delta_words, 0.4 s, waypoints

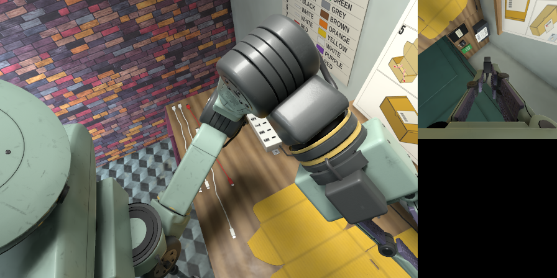R 153 306 67, 53 64 -55, 77 -63 1, 15. Base. Camera 798, -16 75 64, 98 20 0

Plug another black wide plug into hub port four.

R left 77 down 5 away 140 tipnear 9 ccw 24 tipleft 9 close 3 B500500500
